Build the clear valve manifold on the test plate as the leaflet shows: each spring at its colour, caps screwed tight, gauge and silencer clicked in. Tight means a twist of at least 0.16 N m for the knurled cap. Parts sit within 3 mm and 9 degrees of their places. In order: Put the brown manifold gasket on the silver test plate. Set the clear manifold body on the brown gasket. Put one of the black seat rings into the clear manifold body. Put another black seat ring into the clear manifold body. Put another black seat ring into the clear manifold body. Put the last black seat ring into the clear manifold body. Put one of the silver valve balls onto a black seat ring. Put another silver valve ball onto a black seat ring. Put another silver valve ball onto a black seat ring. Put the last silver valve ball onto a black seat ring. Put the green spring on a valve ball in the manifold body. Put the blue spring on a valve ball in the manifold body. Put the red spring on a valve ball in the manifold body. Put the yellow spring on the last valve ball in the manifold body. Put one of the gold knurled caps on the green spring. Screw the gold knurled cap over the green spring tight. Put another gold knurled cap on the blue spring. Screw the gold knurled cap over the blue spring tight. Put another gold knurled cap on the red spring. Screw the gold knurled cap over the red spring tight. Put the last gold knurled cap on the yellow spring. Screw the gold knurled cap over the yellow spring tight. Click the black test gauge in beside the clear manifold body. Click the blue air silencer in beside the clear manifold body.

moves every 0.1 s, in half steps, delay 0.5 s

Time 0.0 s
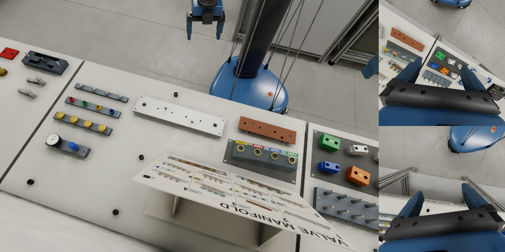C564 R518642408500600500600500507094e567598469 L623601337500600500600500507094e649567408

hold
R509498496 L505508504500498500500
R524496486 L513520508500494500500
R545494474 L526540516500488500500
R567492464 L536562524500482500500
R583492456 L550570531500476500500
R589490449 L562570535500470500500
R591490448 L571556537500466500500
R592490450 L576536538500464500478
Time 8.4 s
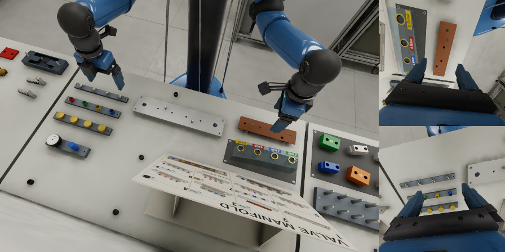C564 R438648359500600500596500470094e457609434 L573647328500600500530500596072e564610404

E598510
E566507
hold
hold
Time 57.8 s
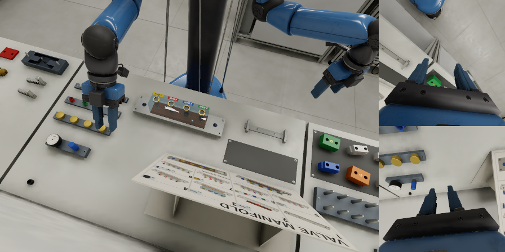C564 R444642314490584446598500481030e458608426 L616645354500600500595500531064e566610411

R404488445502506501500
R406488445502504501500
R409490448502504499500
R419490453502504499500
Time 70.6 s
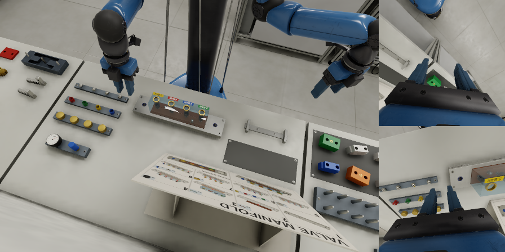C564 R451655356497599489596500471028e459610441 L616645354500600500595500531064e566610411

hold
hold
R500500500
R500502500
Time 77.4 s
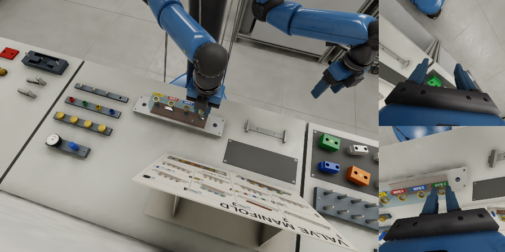C564 R516651335500600501596500471023e480598406 L616645354500600500595500531064e566610411

R395500533
R395500533
R397500533
R397500533
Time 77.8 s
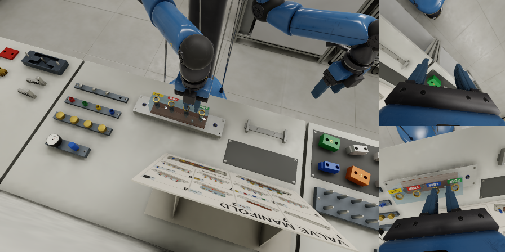C564 R506648339500600500596500471023e476601410 L617646354500600500595500531064e566610411

R397500533
R397500533
R395500533
R395500533
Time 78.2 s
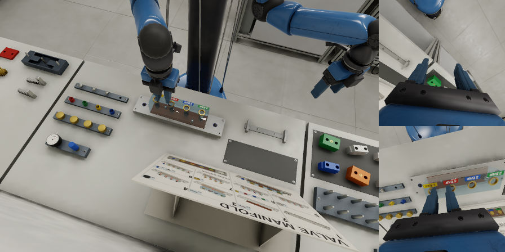C564 R483648346501600500596499471027e466606421 L616645354500600500595500531064e566610411

R397500533
R400506530
R418526525
R439546518
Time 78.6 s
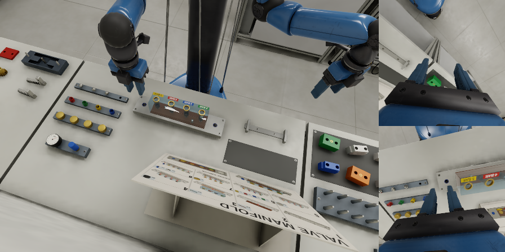C564 R460648354501600500596499471029e460609430 L616645354500600500595500531064e566610411

R464554511
R483550505
R494534502
R500520500
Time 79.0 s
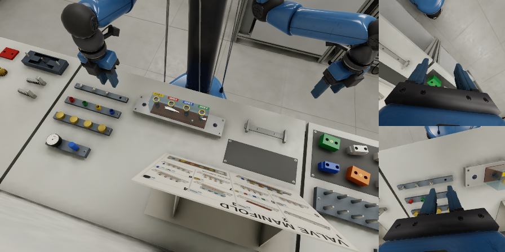C564 R438649360501600500596499471029e457609435 L616645354500600500595500531064e566610411

hold
R500502500
hold
hold
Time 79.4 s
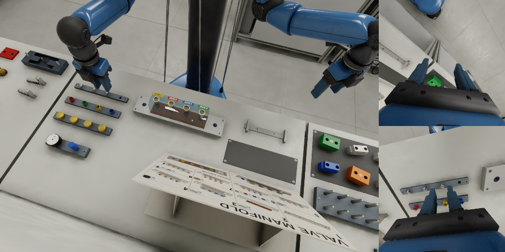C564 R431660363501600501596500471029e457610437 L616645354500600500595500531064e566610411

R500510500
R500522500
R500526500498500501500
R501522502
R500516500
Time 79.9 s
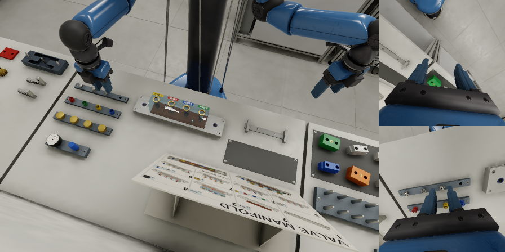C564 R431662363500600500596500471029e457610438 L616645354500600500595500531064e566610411

R500510500
R500504500
hold
R500500500500500500472
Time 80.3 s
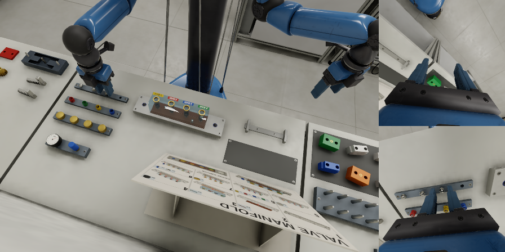C564 R431667363500600500596500471029e457610438 L616645354500600500595500531064e566610411

hold
hold
hold
hold
hold
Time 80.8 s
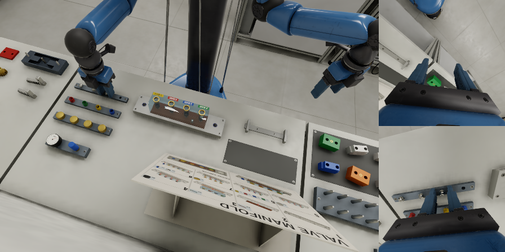C564 R431669363500600500596500471029e457610439 L616645354500600500595500531064e566610411

hold
hold
R500480500
R502458499
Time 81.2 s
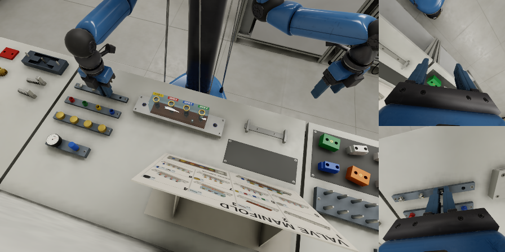C564 R431669363500600500596500471013e457610439 L616645354500600500595500531064e566610411

R513434496
R529420491
R551434483
R572458476
R589476471
R601488468
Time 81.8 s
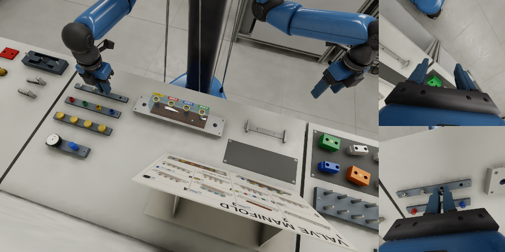C564 R432662362500600500596500471013e457610439 L616645354500600500595500531064e566610411

R607494466
R607496466
R607496466
R607494466
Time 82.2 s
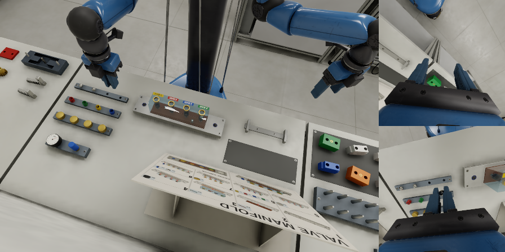C564 R444650358499600500596501471013e457610436 L616645354500600500595500531064e566610411

R606494464
R604494465
R597494469
R584496475
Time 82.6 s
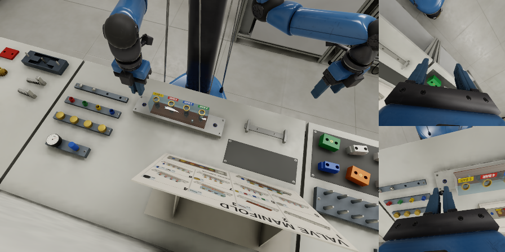C564 R467648351499600500596501471013e460609429 L616645354500600500595500531064e566610411

R565500479
R545502484
R525506493
R510508497
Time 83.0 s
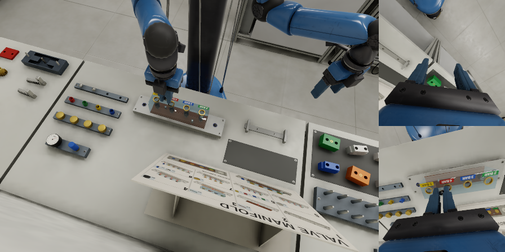C564 R490647343499600500596501471013e467606419 L616645354500600500595500531064e566610411

R502506499
R500502500
hold
hold
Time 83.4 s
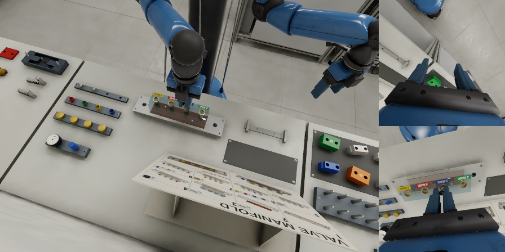C564 R503647339500600500596500471013e473603412 L616645354500600500595500531064e566610411

R498508501
R499514502
R501514502
R500508500
R500504500
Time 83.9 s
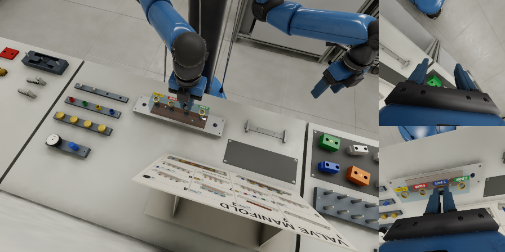C564 R504648339500600500596500471013e474602412 L616645354500600500595500531064e566610411

hold
hold
hold
R500498500500500500510
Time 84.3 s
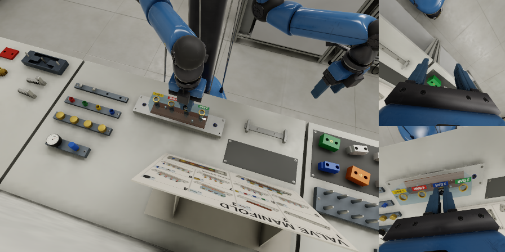C564 R504651339500600500596500471013e473603413 L616645354500600500595500531064e566610411

hold
hold
hold
hold
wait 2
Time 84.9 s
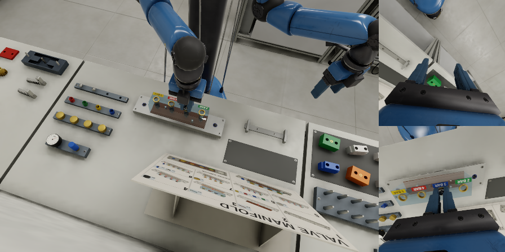C564 R504651339500600500596500471013e473603413 L616645354500600500595500531064e566610411

hold
R494488502
R483476505
R458480513
R432490523
R412498528
R403504531500500500506
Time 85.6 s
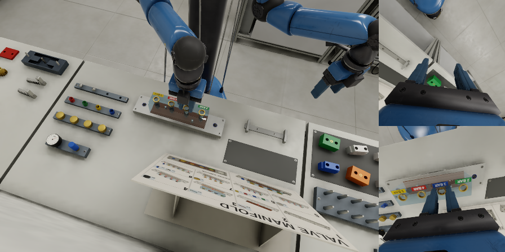C564 R504651339500600500596500471023e473603413 L616645354500600500595500531064e566610411

R401508532
R402508534
R403508533
R403508531
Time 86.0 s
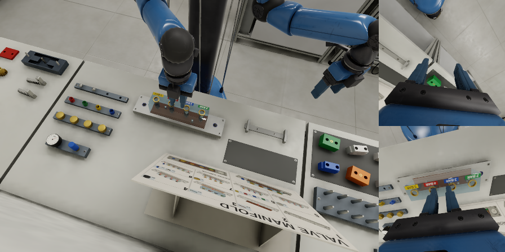C564 R495647342500600500596500471023e470605416 L617646353500600500595500531064e566610411

R401508532
R399506532
R401506532
R400508530
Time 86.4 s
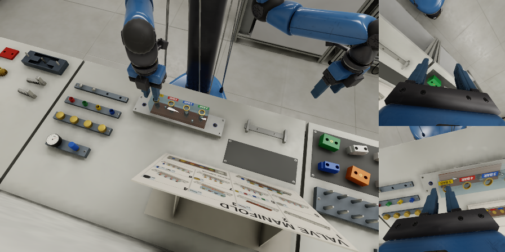C564 R473649349501600499596499471023e462608426 L616645354500600500595500531064e566610411

R400508530
R403508531
R412518528
R427530522
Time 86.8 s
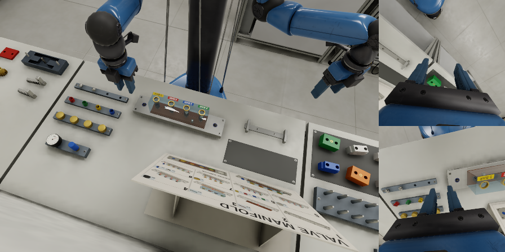C564 R452650356501600499596499471029e458609434 L616645354500600500595500531064e566610411

R452538514
R475540506
R492530500
R498516501501500502500
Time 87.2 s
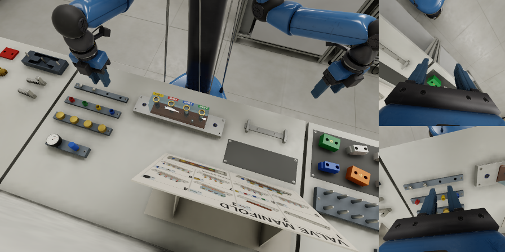C564 R430652363501600499596499471029e456610437 L616645354500600500595500531064e566610411

hold
R500502500
hold
hold
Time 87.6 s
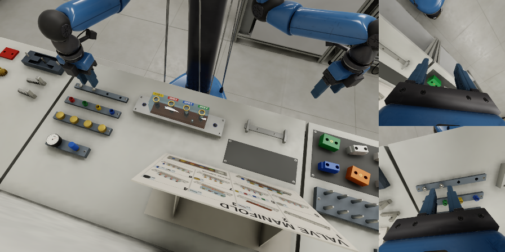C564 R419660366501600500596499471029e455610437 L616645354500600500595500531064e566610411

R502510499
R502520499
R502524499
R500524500
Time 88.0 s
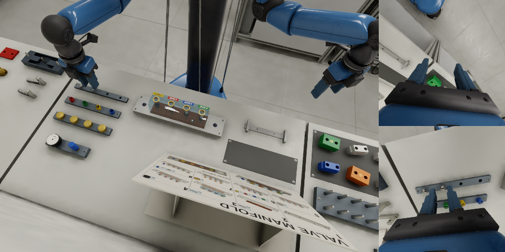C564 R419662367500600500596500471029e455610437 L616645354500600500595500531064e566610411

R500518500
R500510500
hold
hold
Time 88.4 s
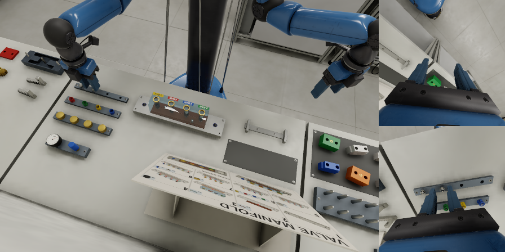C564 R419665366500600500596500471029e455610438 L616645354500600500595500531064e566610411

R501500502500500500472
hold
hold
hold
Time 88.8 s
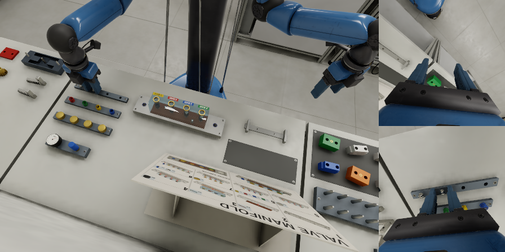C564 R419668366500600500596500471029e455610438 L616645354500600500595500531064e566610411

hold
hold
hold
hold
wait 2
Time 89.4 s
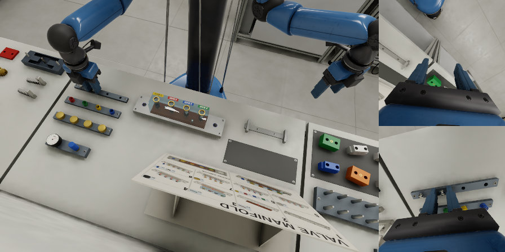C564 R419669366500600500596500471018e455610438 L616645354500600500595500531064e566610411

R506490498
R513480496
R534476488
R559474480
R578470475
R589468471
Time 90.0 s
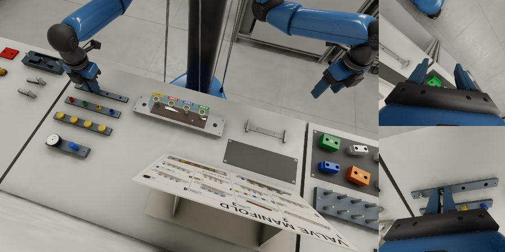C564 R419668366500600500596500471013e455610438 L616645354500600500595500531064e566610411

R595468469
R595468469
R595468469
R595466467
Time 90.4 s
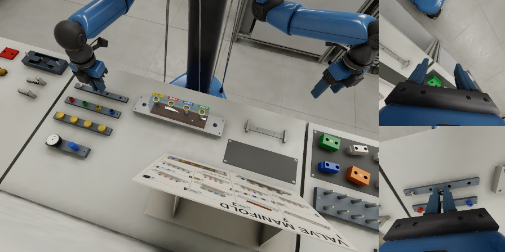C564 R429663363499600500596501471013e456610438 L616645354500600500595500531064e566610411

R595466467
R595468469
R595468469
R593468470
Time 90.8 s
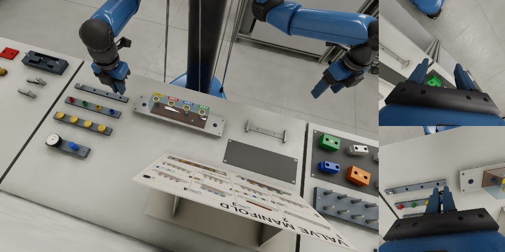C564 R449656357499600500596501471013e458610436 L616645354500600500595500531064e566610411

R585474470
R574484476
R555502481
R536516487
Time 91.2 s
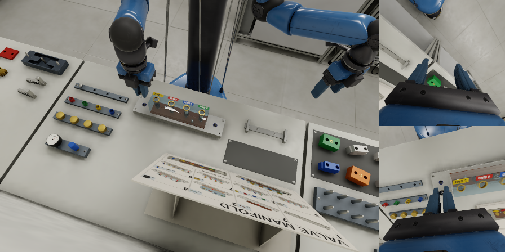C564 R470649350499600500596501471013e461608428 L616645354500600500595500531064e566610411

R517518495
R506514498
hold
R498502501
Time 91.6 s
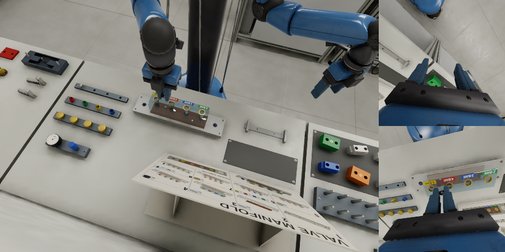C564 R488644344499600500596501471013e467606419 L616645354500600500595500531064e566610411

hold
hold
R500506500
R500514500
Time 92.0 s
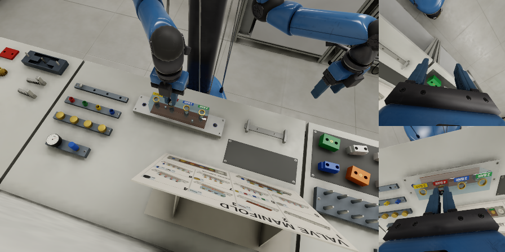C564 R491648343500600500596500471013e468605418 L616645354500600500595500531064e566610411

R501514502
R500510500
R500504500
hold
hold
